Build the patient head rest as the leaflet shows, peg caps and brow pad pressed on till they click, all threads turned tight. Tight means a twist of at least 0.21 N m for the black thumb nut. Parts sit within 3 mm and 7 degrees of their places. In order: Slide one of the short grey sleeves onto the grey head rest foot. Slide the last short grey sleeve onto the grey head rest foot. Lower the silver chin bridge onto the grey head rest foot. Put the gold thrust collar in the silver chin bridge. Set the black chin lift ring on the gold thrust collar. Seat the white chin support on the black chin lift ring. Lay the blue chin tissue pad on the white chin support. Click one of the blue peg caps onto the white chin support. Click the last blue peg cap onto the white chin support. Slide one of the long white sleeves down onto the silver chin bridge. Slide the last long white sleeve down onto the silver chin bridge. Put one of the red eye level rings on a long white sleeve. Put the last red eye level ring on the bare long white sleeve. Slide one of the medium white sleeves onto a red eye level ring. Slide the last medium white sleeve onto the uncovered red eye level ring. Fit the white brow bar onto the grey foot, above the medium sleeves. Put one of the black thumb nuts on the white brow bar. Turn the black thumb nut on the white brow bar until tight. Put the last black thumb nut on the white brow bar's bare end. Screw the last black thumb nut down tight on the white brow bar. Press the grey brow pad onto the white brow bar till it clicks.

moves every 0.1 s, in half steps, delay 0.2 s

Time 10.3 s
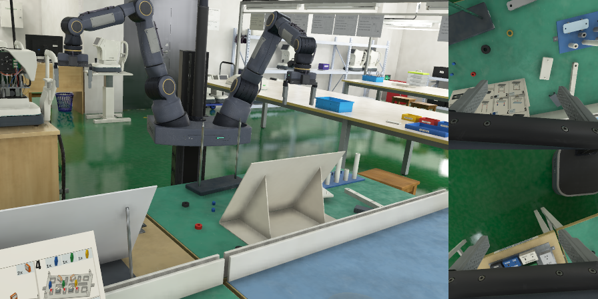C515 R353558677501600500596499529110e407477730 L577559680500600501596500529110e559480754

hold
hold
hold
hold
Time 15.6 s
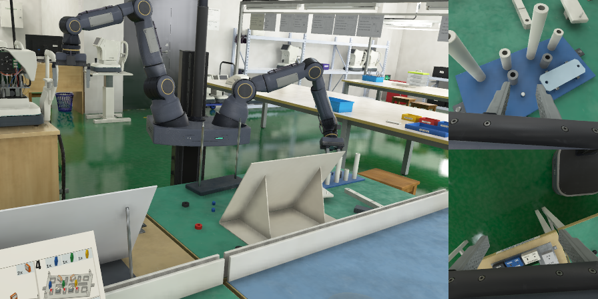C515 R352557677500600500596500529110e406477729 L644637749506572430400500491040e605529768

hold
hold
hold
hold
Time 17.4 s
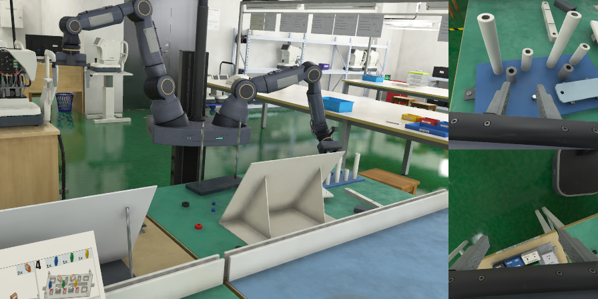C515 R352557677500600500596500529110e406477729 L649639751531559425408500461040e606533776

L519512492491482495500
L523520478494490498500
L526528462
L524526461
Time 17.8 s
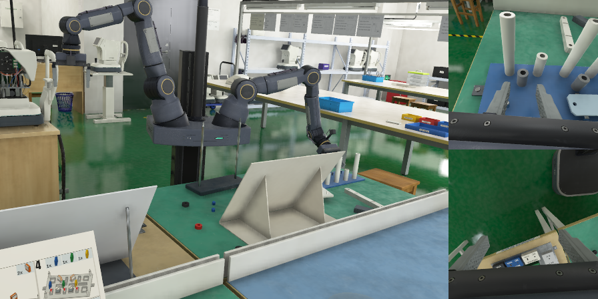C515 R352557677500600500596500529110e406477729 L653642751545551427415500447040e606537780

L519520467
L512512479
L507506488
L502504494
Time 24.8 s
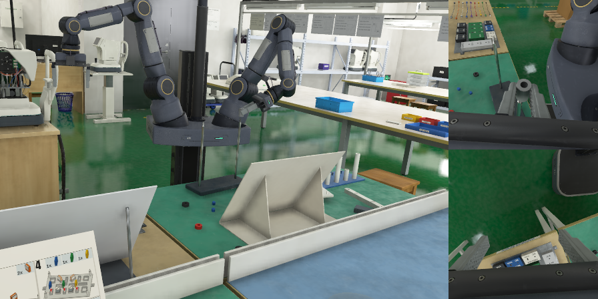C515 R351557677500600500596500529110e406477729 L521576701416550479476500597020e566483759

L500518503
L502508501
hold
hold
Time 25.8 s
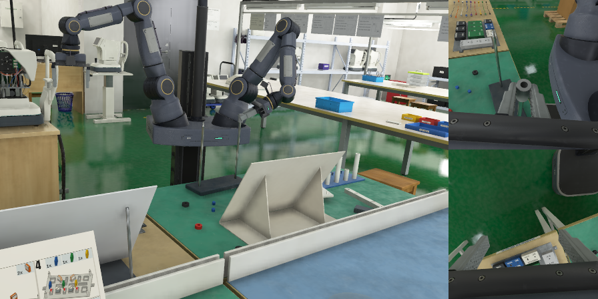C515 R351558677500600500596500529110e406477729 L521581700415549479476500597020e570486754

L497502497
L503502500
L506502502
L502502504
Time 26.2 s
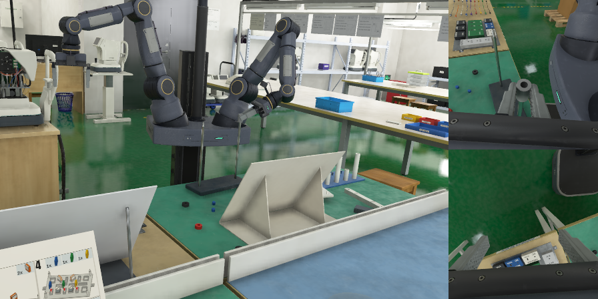C515 R351557677500600500596500529110e406477729 L521581700416549479476500597020e570486755

L497502503
L497502500
L500502497
L501504498
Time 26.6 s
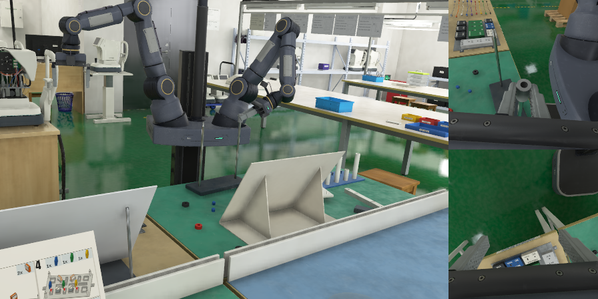C515 R351557677500600500596500529110e406477729 L521581700416549478475500597020e570486755

L502504501
L502502504
hold
hold
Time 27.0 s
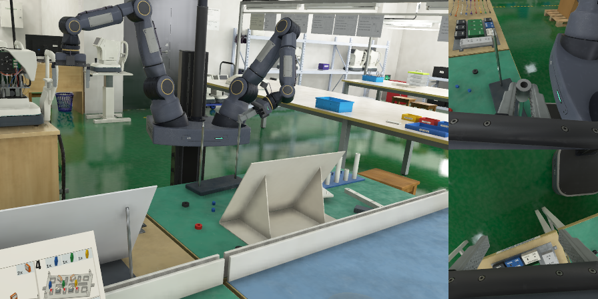C515 R351558677500600500596500529110e406477729 L521582700416550479475500597020e570486754

hold
L500512503
L500530503
L500554503
L500574503
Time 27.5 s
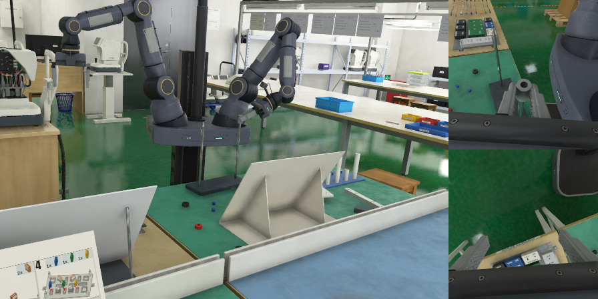C515 R351557677500600500596500529110e406477729 L521583700416550479475500597020e571487753

L503584503
L503590503e568578452
L502590504
L502586504
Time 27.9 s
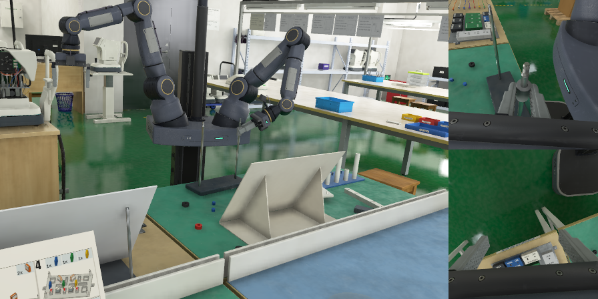C515 R351557677500600500596500529110e406477729 L521598700415549479476499597020e582498743

L502586504
L502590504
L502590504
L502588504
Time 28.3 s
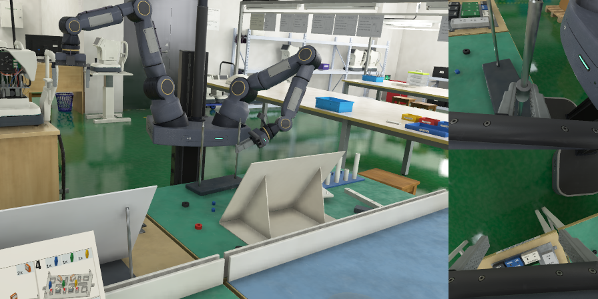C515 R351557677500600500596500529110e406477729 L521617700415549479475500597020e595517734

L502576504
L502566504
L502550504
L502530504
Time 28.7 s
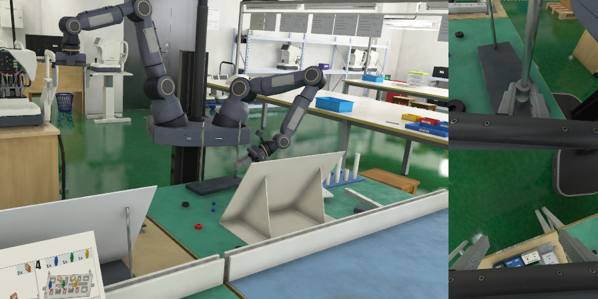C515 R352557677500600500596500529110e406477729 L521636700415549478475500597020e602537729

L502516504
L503510503498500499514
L503504503
hold
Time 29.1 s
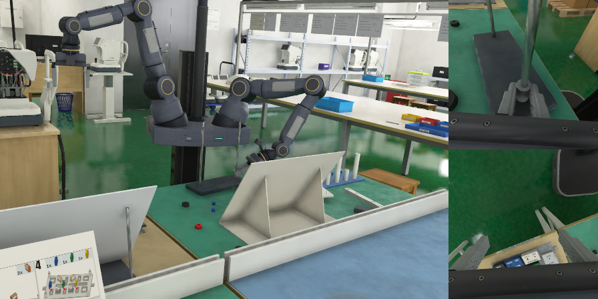C515 R351557677500600500596500529110e406477729 L521644700416549478475500597020e603546728

hold
hold
hold
hold
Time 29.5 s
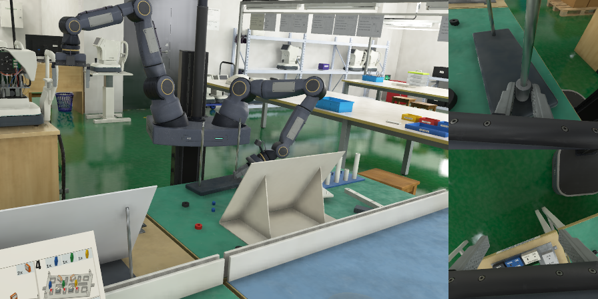C515 R351557677500600500596500529110e406477729 L521645701416549478475501597032e603547728

L499498502
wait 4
L499498502
hold
hold
L516494505
L535490511500500500506
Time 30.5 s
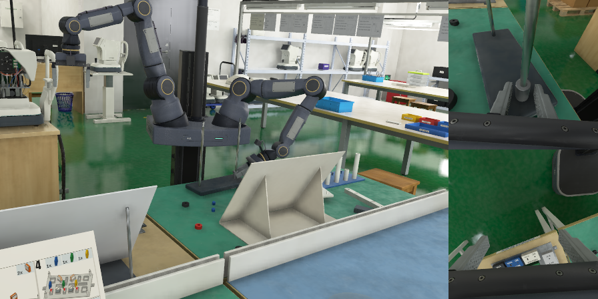C515 R352557677500600500596500529110e406477729 L521645701416549478475501597034e603546728

L556486517
L573478521501496498500
L576464523501484498500
L574450524503474497500
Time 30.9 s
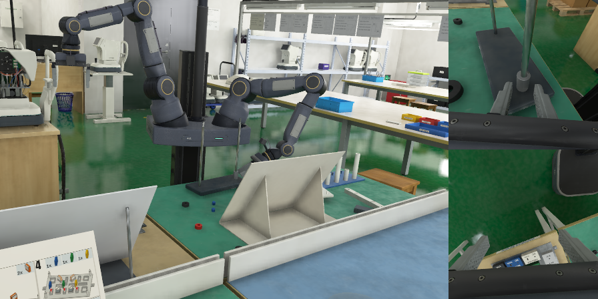C515 R351557677500600500596500529110e406477729 L528643702416550478475501597034e603541730

L572444525501466496500
L574442524501464496500
L569448523504464495500
L572452522504462495500
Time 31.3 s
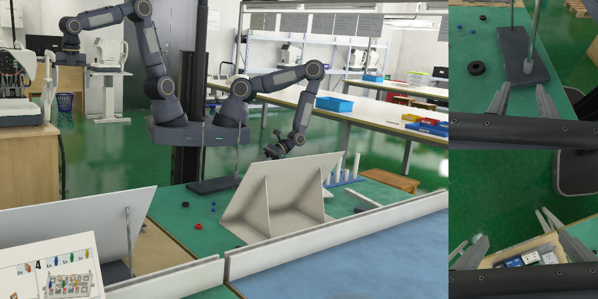C515 R352557677500600500596500529110e406477729 L545633707423552464458500591040e603527744

L578460525504462495500
L578468525503464497500
L581476524503464497500
L582486526505462497500
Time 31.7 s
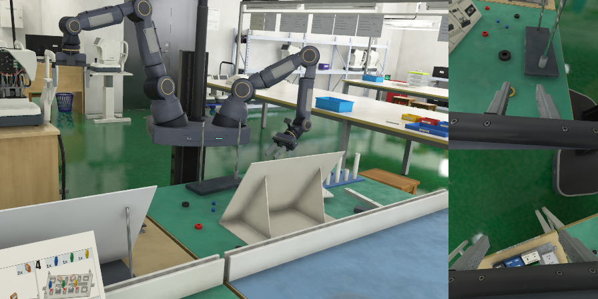C515 R352557677500600500596500529110e406477729 L562623712438556446434500575040e598513757

L585500525505462497500
L589514526505462497500
L591528528504464498500
L590538529504464498500
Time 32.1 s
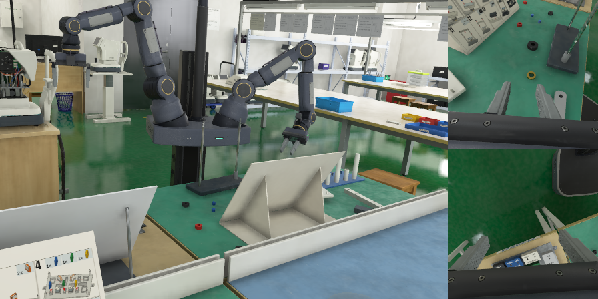C515 R351557677500600500596500529110e406477729 L580620717457560433416500554040e594508764

L585538528505462497500
L578534527505462497500
L571528527507462498500
L567526526507462498500
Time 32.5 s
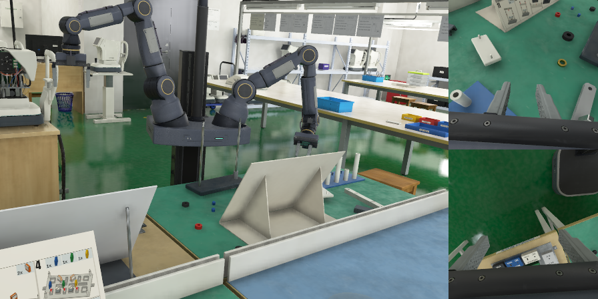C515 R352557677500600500596500529110e406477729 L600627723477563426404499529040e598513769

L562522525506462499500
L558522527506462499500
L555518527506464499500
L553516527506464499500
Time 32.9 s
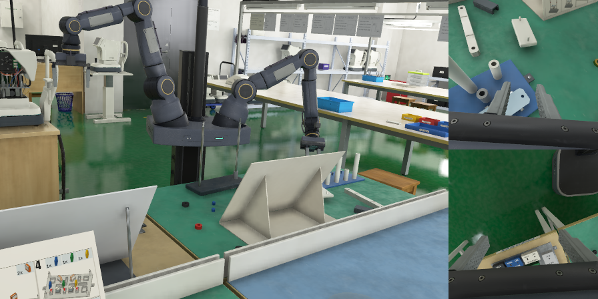C515 R352557677500600500596500529110e406477729 L615633729499566425400499500040e600517772

L542512524506468499500
L533510519504474501500
L523506513503482503500
L512502507502488501500
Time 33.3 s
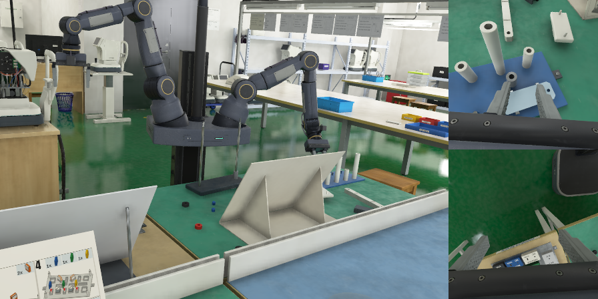C515 R352557677500600500596500529110e406477729 L626637734518569430403500475040e600519775

L505500504
hold
hold
hold
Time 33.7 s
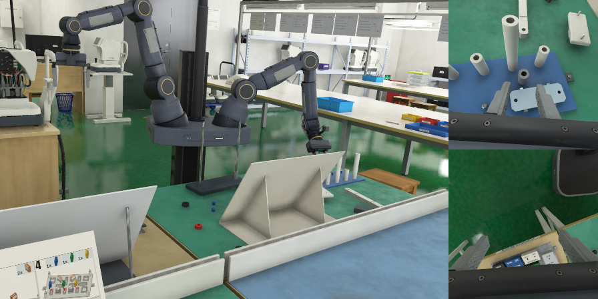C515 R352557677500600500596500529110e406477729 L629638736524571433406499465040e600520775

L502506491
L505516481e508514499
L510530469e515530497
L513538464501500498500
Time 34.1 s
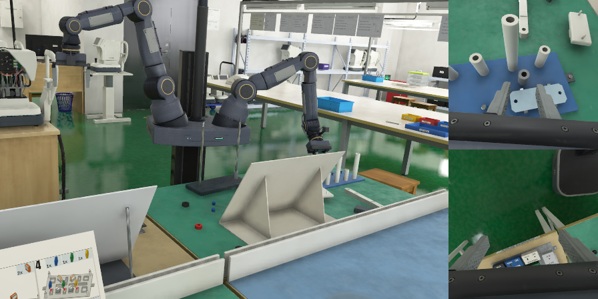C515 R352557677500600500596500529110e406477729 L630639735524571433406499465040e601520775

L512536466
L510526472
L505516484
L503510490
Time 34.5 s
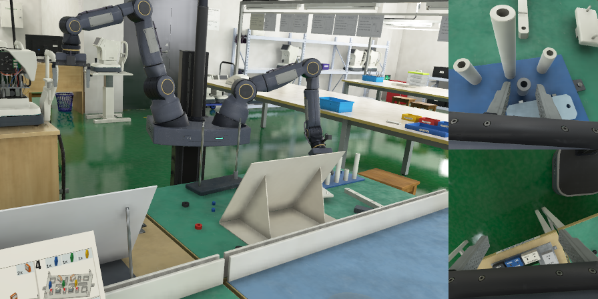C515 R352557677500600500596500529110e406477729 L632647728524571434406500465040e604527773

hold
hold
L499498502500500500460
hold
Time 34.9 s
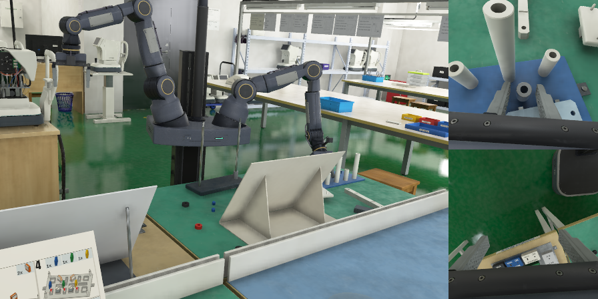C515 R352557677500600500596500529110e406477729 L633649726524571434406500465040e606530772

hold
hold
hold
hold
hold
